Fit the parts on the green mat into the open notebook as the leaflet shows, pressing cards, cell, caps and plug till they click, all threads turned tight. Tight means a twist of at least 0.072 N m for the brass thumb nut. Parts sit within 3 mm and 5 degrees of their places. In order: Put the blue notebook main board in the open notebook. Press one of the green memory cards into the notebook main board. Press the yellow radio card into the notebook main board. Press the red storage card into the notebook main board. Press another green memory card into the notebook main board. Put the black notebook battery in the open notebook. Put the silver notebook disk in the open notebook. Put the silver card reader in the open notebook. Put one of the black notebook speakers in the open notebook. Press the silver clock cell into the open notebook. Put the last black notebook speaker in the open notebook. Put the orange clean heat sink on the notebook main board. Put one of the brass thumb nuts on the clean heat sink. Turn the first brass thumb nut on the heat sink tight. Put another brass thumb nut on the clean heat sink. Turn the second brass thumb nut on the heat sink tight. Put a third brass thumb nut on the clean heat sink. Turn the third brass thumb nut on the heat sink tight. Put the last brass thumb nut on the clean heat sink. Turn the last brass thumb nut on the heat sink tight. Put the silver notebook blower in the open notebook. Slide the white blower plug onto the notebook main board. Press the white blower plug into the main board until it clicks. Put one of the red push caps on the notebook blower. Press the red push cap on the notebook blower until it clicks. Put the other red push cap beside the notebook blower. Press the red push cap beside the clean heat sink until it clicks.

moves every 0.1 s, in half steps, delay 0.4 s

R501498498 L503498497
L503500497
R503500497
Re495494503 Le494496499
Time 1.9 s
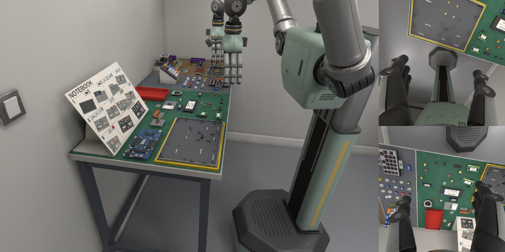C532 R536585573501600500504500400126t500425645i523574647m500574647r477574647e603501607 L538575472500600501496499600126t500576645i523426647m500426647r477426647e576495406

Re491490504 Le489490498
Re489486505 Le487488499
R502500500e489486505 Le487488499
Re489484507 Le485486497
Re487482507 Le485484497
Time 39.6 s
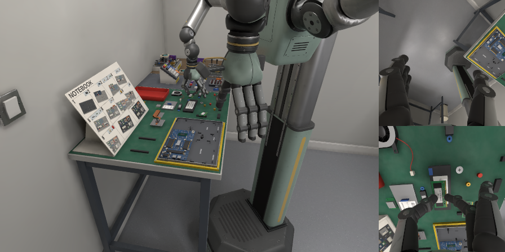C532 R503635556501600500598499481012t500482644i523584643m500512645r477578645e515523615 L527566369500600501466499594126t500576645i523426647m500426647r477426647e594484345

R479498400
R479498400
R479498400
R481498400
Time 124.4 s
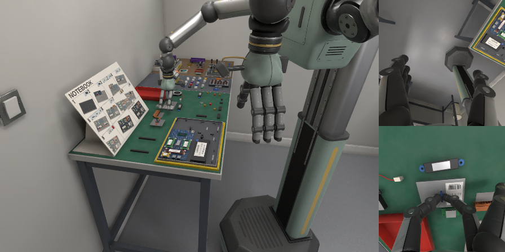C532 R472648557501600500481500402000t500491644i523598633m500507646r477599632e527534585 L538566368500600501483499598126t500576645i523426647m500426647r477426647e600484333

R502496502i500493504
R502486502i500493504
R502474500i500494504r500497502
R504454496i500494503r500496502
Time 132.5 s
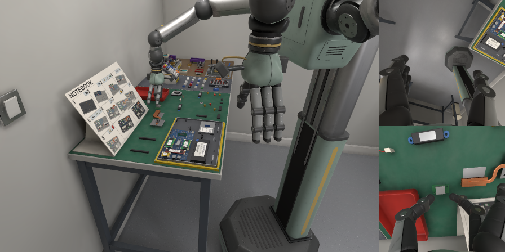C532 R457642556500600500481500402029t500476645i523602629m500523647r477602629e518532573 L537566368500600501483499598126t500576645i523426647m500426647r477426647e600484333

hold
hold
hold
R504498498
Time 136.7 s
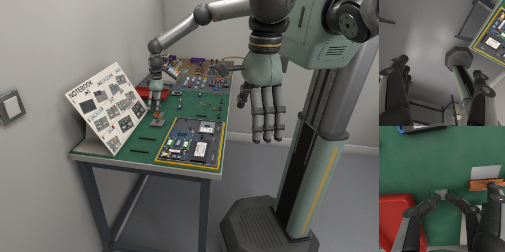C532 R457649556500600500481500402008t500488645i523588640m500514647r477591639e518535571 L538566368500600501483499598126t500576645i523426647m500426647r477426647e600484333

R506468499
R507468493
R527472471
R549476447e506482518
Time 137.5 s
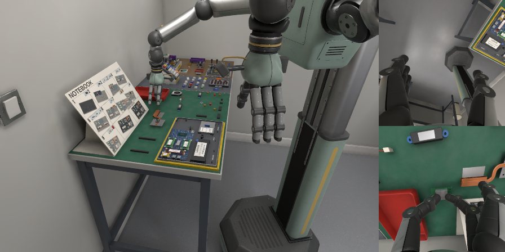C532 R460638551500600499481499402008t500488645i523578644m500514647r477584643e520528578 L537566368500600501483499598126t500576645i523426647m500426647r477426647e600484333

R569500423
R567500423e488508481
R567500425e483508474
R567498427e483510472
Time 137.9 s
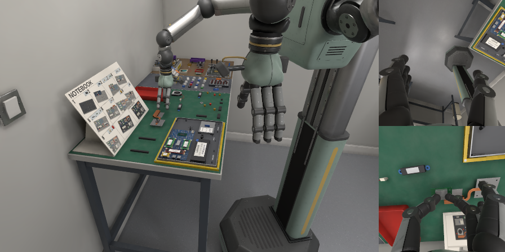C532 R475636535499600500481500402008t500488645i523578644m500514647r477584643e522529580 L538566368500600501483499598126t500576645i523426647m500426647r477426647e600484333

R569500425e480514464
R569500423e478516458
R567500425e477518452
R567498425e477518446
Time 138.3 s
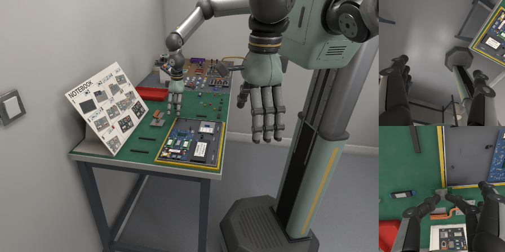C532 R490637518500600500481500402008t500488645i523578644m500514647r477584643e519531576 L538566368500600501483499598126t500576645i523426647m500426647r477426647e600484333

R567498425e476516442
R569500425e475516430
R569500425e472502418
R565498427e476500416
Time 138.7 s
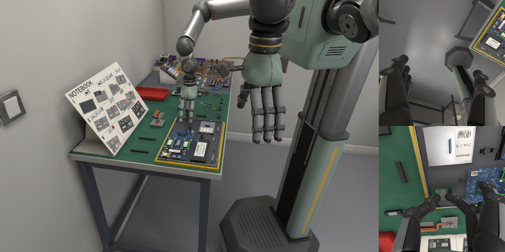C532 R504637501500600499481499402008t500488645i523578644m500514647r477584643e514534566 L538566368500600501483499598126t500576645i523426647m500426647r477426647e600484333

R561500430e482504415
R555508442e486498421
R537522464e493502444
R517530484
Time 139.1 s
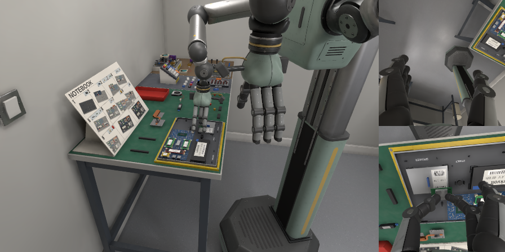C532 R519637484500600499481499402008t500488645i523578644m500514647r477584643e509536548 L538566368500600501483499598126t500576645i523426647m500426647r477426647e600484333

R506520497
hold
hold
hold
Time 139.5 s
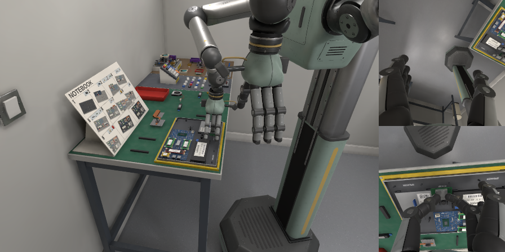C532 R529640473500600500481500402008t500488645i523578644m500514647r477584643e507537536 L538566368500600501483499598126t500576645i523426647m500426647r477426647e600484333

hold
hold
R502500504
hold
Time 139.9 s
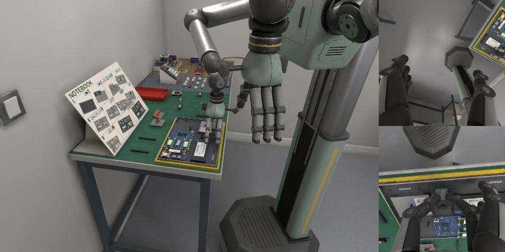C532 R529642473500600499481499402008t500488645i523578644m500514647r477584643e507538536 L538566368500600501483499598126t500576645i523426647m500426647r477426647e600484333

hold
hold
hold
hold
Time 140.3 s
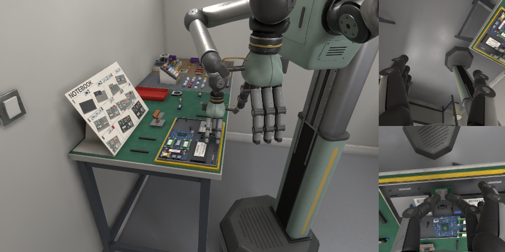C532 R529642473500600499481499402008t500488645i523578644m500514647r477584643e507538536 L538566368500600501483499598126t500576645i523426647m500426647r477426647e600484333

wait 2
R500506504
R501512506
R500514504498500498500
R500512502
R502508502500500500500
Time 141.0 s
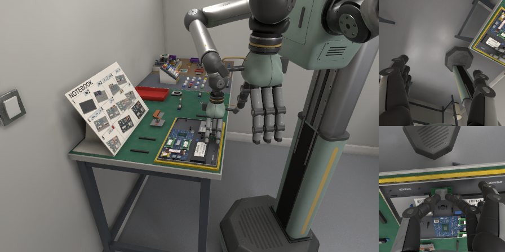C532 R529643473500600499481499402008t500488645i523578644m500514647r477584643e507538536 L538566368500600501483499598126t500576645i523426647m500426647r477426647e600484333

R502506502
hold
hold
hold
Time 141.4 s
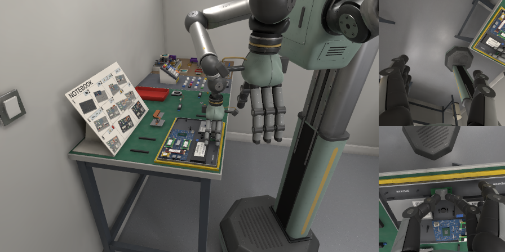C532 R529645473501600499481499402008t500488645i523578644m500514647r477584643e508540537 L538566368500600501483499598126t500576645i523426647m500426647r477426647e600484333

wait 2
Rt500507497i500502500m500488495r500502498
Rt500501499i500509496m500494498r500508495
Rt500494500i500518490m500501500r500516488
Rt500492500i500514492m500504500r500516489
Rt500492500i500513491m500505500r500512490
Rt500494500i500507494
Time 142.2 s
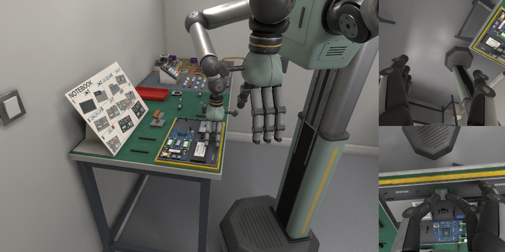C532 R529646473501600499481499402008t500488645i523580644m500514647r477584642e508540536 L538566368500600501483499598126t500576645i523426647m500426647r477426647e600484333

Rt500497500m500502500
Rt500499500i500504496r500501499
R502486502i500504496
R502464502i500504497
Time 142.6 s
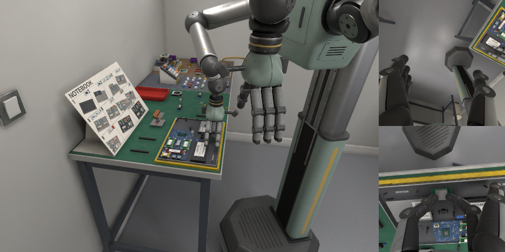C532 R529646473501600499481499402018t500482645i523597634m500517647r477601631e508540536 L538566368500600501483499598126t500576645i523426647m500426647r477426647e600484333

R500454518500494500500t500499500m500502500
R497460547500484500500
R495476571500476500500i500504496
R493490589500468500500t500499500i500504496e512472583
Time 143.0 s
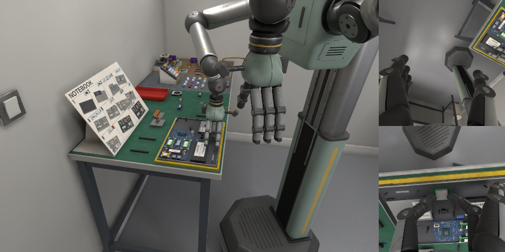C532 R529644473501600499481499402021t500480645i523597634m500518647r477602629e508539537 L538566368500600501483499598126t500576645i523426647m500426647r477426647e600484333

R492498599500464500500e521474590
R492498601500464500500e530476596
R494500601500464500500e538478597
R494500597500464500500
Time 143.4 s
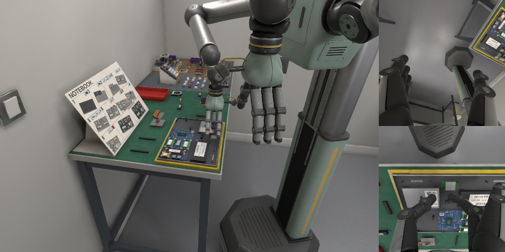C532 R528637484501600499495499400023t500479645i523599632m500520647r477602629e509532551 L538566368500600501483499598126t500576645i523426647m500426647r477426647e600484333

R494500597502464500500
R494498599502464500500
R492498601500464500500
R494500601500464500500e579492587
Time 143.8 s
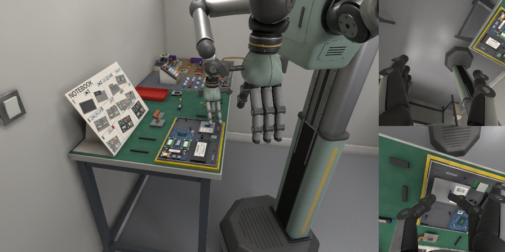C532 R526637506501600499523499403024t500479645i523599632m500520647r477602629e517527573 L538566368500600501483499598126t500576645i523426647m500426647r477426647e600484333

R494500599500464502500e582494576
R494500599500464502500
R492498599500464500500
R494498599502464500500
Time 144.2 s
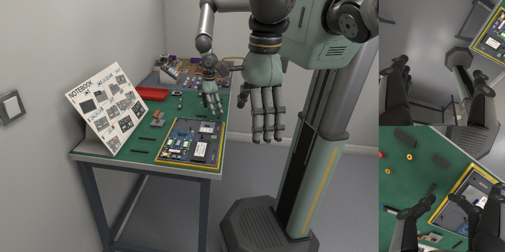C532 R524637528501600499548499412024t500479645i523599632m500520647r477602629e532524592 L538566368500600501483499598126t500576645i523426647m500426647r477426647e600484333

R494500597502464500500
R494498597500462500500
R494498597500464502500
R494498597500464502500
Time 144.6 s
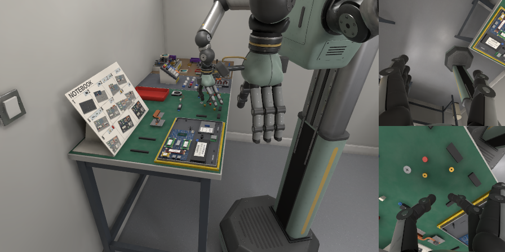C532 R522637549501600499570499428024t500479645i523599632m500520647r477602629e551522606 L538566368500600501483499598126t500576645i523426647m500426647r477426647e600484333

R494498597502464500500
R494498597502464500500
R495504587500466500500
R495512575500470500500
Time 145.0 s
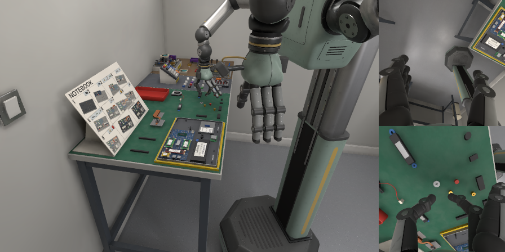C532 R520637571500600499587499450024t500479645i523599632m500520647r477602629e566521612 L538566368500600501483499598126t500576645i523426647m500426647r477426647e600484333

R497522553500478502500
R499532526
R501530510
R500514502502500500500
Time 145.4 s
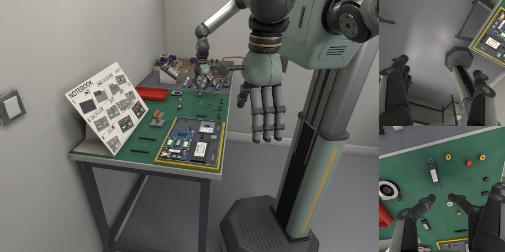C532 R518638591501600499597499474024t500479645i523599632m500520647r477602629e573521614 L538566369500600501483499598126t500576645i523426647m500426647r477426647e600484333

R502500498
hold
hold
hold
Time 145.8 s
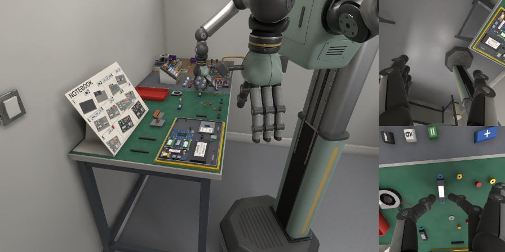C532 R517644597500600499598499481024t500479645i523599632m500520647r477602629e570522613 L537566369500600501483499598126t500576645i523426647m500426647r477426647e600484333

hold
R500498498
R500498496
hold
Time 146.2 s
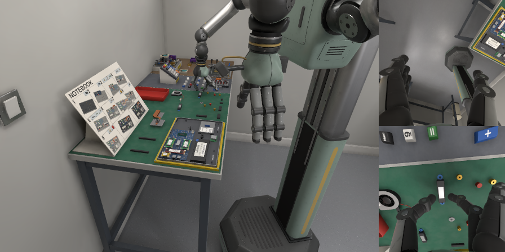C532 R518644597501600500598499481024t500479645i523599632m500520647r477602629e570522613 L538566369500600501483499598126t500576645i523426647m500426647r477426647e600484333

hold
hold
hold
hold
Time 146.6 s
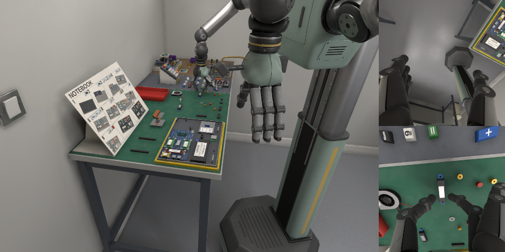C532 R517644597501600500598499481024t500479645i523599632m500520647r477602629e570522613 L538566369500600501483499598126t500576645i523426647m500426647r477426647e600484333

hold
R504510500
R504522500500500502500
R504520500
R502512500
R502504500
hold
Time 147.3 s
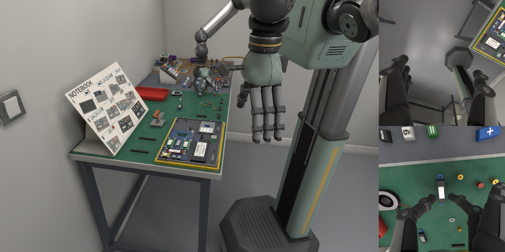C532 R517646597500600500598500481024t500479645i523599632m500520647r477602629e569522613 L538566369500600501483499598126t500576645i523426647m500426647r477426647e600484333

hold
R502498498t500501500i500503497m500498500
Rt500504500m500495500
hold
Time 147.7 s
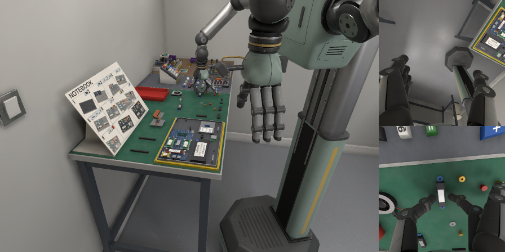C532 R518648597500600500598500481024t500479645i523599632m500520647r477602629e568522613 L538566369500600501483499598126t500576645i523426647m500426647r477426647e600484333

Rt500504500m500495500
Rt500504500i500504496m500495500
Rt500504500m500495500
Rt500504500m500495500
Rt500504500m500495500
